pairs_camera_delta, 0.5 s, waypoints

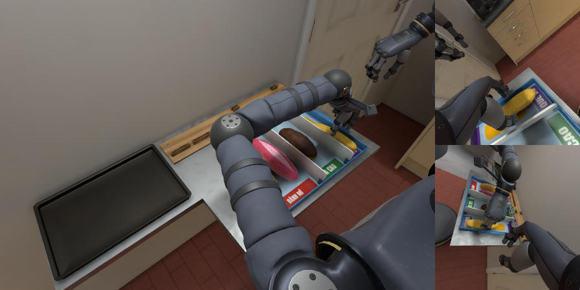R 500 -211 804, 3 66 75, -99 10 -5, 24, tips 15 27 124, 24 66 126, 7 66 125, -10 40 65, -21 39 59. L 390 -52 833, -1 68 73, -84 39 -38, 46, tips 15 -17 125, 24 -77 125, 7 -79 125, -10 -40 66, -21 -39 60. Base. Camera 672, -4 -66 -75

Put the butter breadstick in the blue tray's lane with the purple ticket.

R: position x=+0 y=+0 z=+0 | L: position x=-8 y=-14 z=-5 rotation rx=+1.6 ry=-0.1 rz=-4.2 grip=-1 thumb thumb_x=+0 thumb_y=+0 thumb_z=+0 index index_x=+0 index_y=+0 index_z=+0 middle middle_x=-1 middle_y=+2 middle_z=+0 little little_x=+0 little_y=+0 little_z=+0
